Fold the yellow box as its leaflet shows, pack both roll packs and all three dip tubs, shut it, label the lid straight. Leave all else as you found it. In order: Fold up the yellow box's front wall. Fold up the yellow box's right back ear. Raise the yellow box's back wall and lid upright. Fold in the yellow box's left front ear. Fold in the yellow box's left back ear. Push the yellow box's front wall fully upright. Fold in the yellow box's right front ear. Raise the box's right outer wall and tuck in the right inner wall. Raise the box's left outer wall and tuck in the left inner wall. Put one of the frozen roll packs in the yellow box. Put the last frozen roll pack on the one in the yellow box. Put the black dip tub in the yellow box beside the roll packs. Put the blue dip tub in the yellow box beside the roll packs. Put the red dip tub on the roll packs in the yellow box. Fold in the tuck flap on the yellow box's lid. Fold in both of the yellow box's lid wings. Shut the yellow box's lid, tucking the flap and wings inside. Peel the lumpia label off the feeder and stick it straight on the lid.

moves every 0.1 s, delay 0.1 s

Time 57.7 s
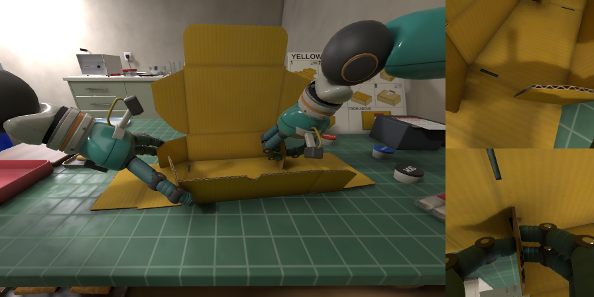C526 R533547339486587548401487496000t500489627i512504630m488505629e608485281 L478542321568561540548503413126t500589635i512408635m488406635e376494257 E500526

R500501501500500500500 Lt500499501i500502501m500502501
Lt500498502i500503502m500502501
hold
Li500503502m500502501
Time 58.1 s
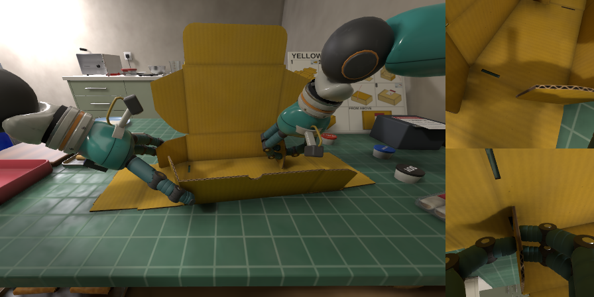C526 R533546339487587548401487495000t500490628i512504631m488505630e608485281 L477542321568561540548503413126t500588637i512409636m488408636e376493257 E500526

Lt500496502i500505503m500504502
Lt500496502m500504502
hold
R501504500 Lm500502501
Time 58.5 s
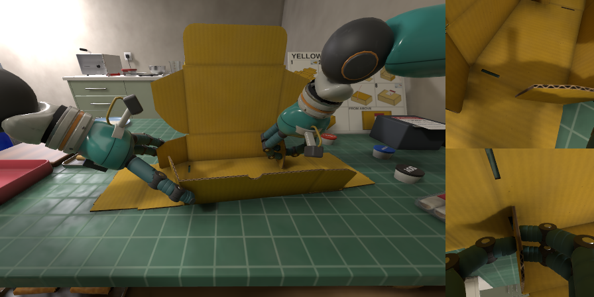C526 R533546339487587548401487496000t500490628i512504631m488505630e608485281 L477542321568561540548503413126t500585638i512412637m488412637e376493257 E500526

R501511499498500501500 L501501498500501500500t500498502i500503502m500502501
R501516497497501502500 L502501497500502500500t500497502i500504502m500502501
R501516497 L503501497
R501516497 L503500498500502500500i500503502
